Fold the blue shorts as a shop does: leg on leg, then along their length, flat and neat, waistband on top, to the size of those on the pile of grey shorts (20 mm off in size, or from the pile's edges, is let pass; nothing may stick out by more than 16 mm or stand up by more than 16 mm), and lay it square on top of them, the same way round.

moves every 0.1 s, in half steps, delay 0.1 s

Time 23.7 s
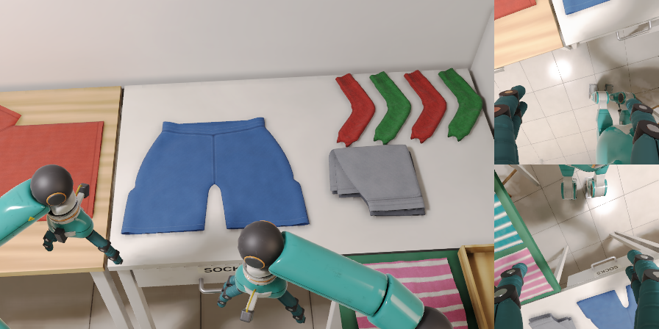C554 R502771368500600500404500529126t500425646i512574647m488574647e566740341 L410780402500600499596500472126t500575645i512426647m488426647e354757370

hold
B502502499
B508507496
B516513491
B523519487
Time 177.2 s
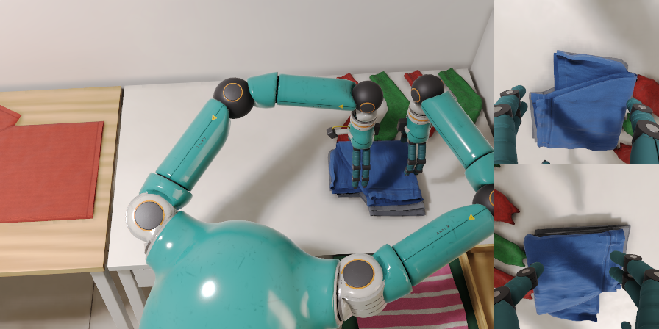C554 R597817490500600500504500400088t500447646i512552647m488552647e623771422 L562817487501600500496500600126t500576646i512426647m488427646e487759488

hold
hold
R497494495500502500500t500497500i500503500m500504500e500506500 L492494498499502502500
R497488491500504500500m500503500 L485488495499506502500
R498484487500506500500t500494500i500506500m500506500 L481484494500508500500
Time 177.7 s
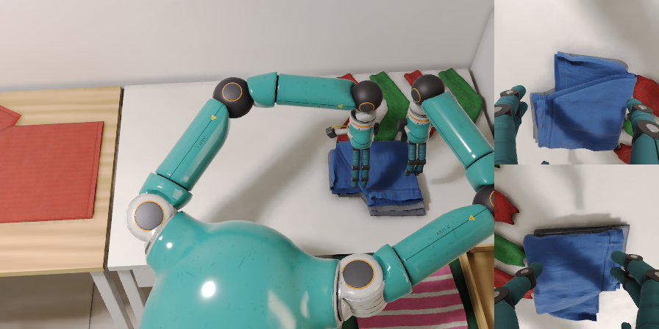C554 R597816489500600500503500400092t500445646i512554647m488554647e623772421 L561816487500600500497500600126t500576646i512426647m488427646e486759488

R496480486500506500500t500497500i500503500m500503500 L479480492501508498500
R494484484500506500500t500493500i500507500m500507500 L476484491500508500500
R494482484500508500500t500497500i500503500m500503500 L473482492499510502500
R493480481500508500500t500493500i500507500m500507500 L469480491499512502500
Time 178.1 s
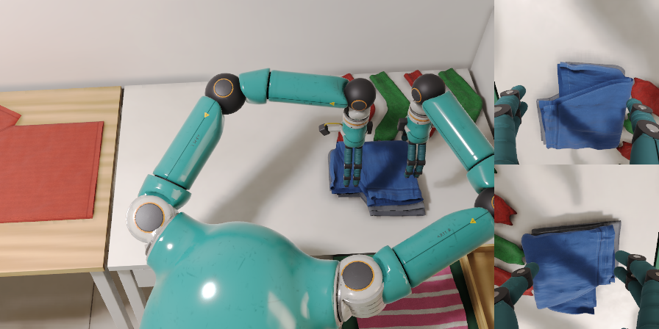C554 R596812486500600500498500400104t500439646i512560647m488560647e624770419 L556812485500600500503500600126t500576646i512426647m488427646e481756490

R491480481500508500500t500498500i500503500m500503500 L467480490500512500500
R492480479500508500500t500493500i500508500m500508500 L464478489500512500500
R492480477500510500500t500497500i500503500m500503500 L462478489500512500500
R490478476500510500500t500494500i500507499m500507500 L460480488500512500500
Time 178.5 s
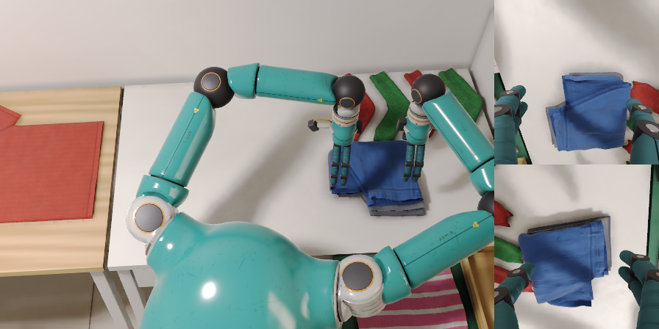C554 R594808482500600500493500400113t500434646i512565647m488565647e624769417 L549808483500600500511500599126t500576646i512426647m488427646e476754492

R487478475498510499500t500497500i500502500m500502500 L458480487498512501500
R487480473498510499500t500494500i500506500m500506500 L456478487498514501500
R488480471500510500500i500504500 L454480486499514502500
R486480471499510502500 L453480484500514500500
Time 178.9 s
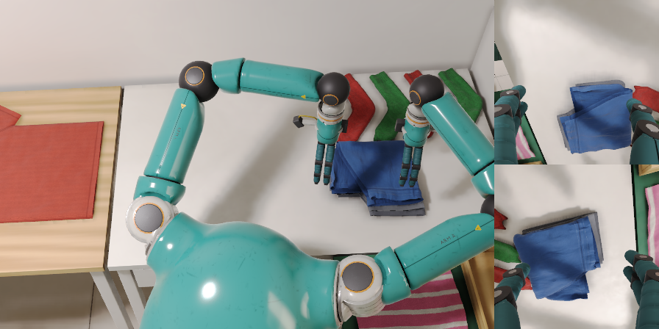C554 R591803476501600500484500401126t500427646i512573647m488573647e625767413 L539803480500600500522500597126t500576646i512426647m488427646e465751494

R484482470499510502500 L451480483500514500500
R484484470500510500500 L448482485499514502500
R484482468500512500500 L446482484499514502500
R482484468500510500500e501486482 L446484484500514500500
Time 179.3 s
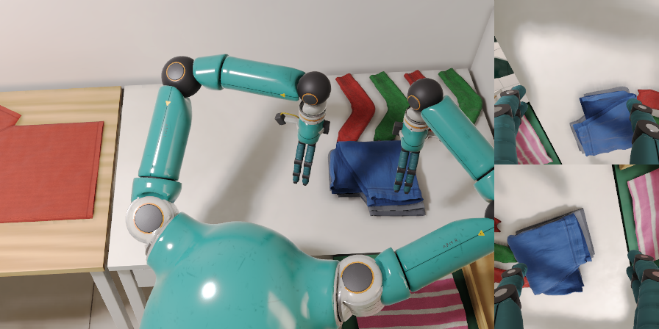C554 R588799469500600500476500403126t500425646i512574647m488575647e626765410 L528799477500600500533500594126t500576646i512426647m488427646e455749495

R482486468500510500500 L444484483500514500500
R482486468500510500500 L444486483499514502500
R482486468498510499500 L447486482499514502500
R481486467498510499500 L447488482499512502500
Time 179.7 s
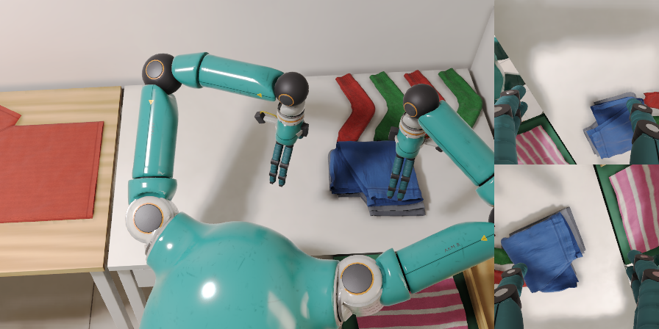C554 R584796462501600500469501405126t500425646i512574647m488574647e626763406 L516795473500600500543500590126t500576646i512426647m488427646e445748496

R480490469499510502500 L444488483500512500500
R482492470499510502500 L446490484500512500500e450496493
R482490470500508500500 L448490485498512501500e457496491
R482490470500508500500 L450492485498510501500
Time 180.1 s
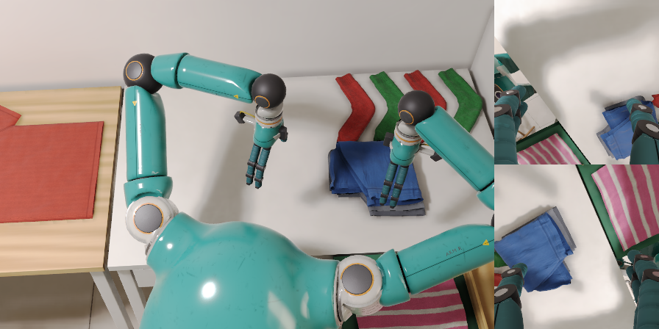C554 R580793455500600500462500408126t500425646i512574647m488574647e626762404 L504793469500600500551500586126t500576646i512426647m488427646e434747495

R483494474500508500500 L454494486500510500500
R485496475500506500500 L456494487500510500500
R484494476500506500500 L458494487499508502500
R485494479498506501500 L462494489499508502500
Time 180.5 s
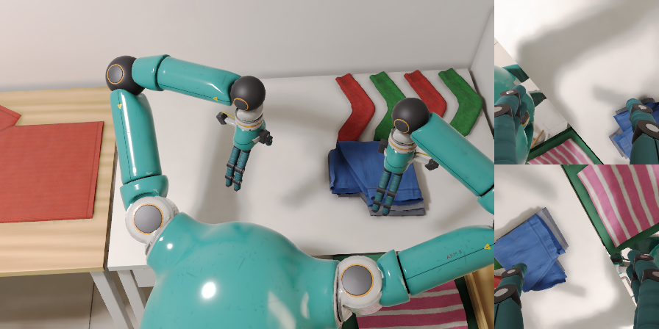C554 R576792450500600501457501410126t500425646i512574647m488574647e626761402 L495791467500600500557500582126t500576646i512426647m488427646e427748494

R489498482498504499500 L469496491499506502500
R493500488500502500500 L483498495500504500500
L494500498
hold
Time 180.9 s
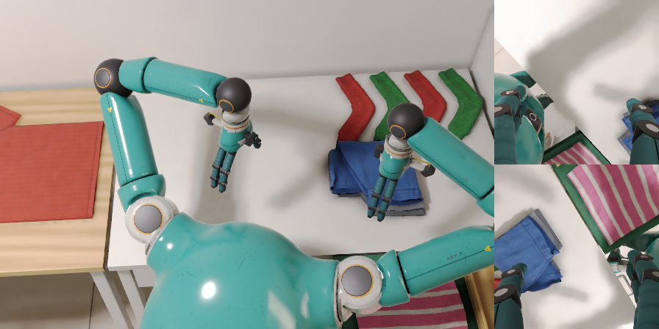C554 R574791446500600500454500411126t500425646i512574647m488574647e626760401 L488791465500600500561500580126t500576646i512426647m488427646e421748493

hold
hold
hold
hold
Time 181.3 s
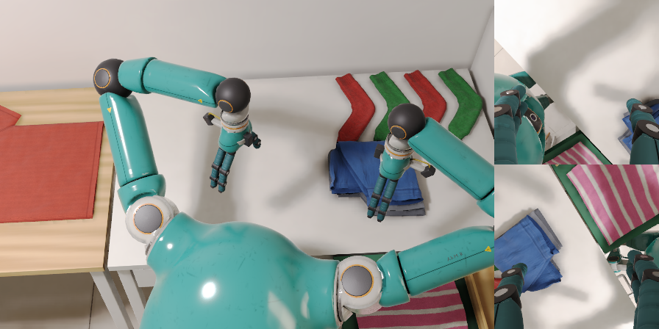C554 R574791446500600500454500411126t500425646i512574647m488574647e626760401 L488791465500600500561500580126t500576646i512426647m488427646e421748493

hold
hold
hold
hold
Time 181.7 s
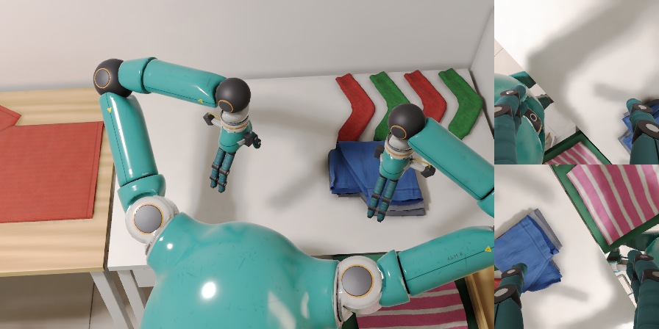C554 R574791446500600500454500411126t500425646i512574647m488574647e626760401 L488791465500600500561500580126t500576646i512426647m488427646e421748493

done
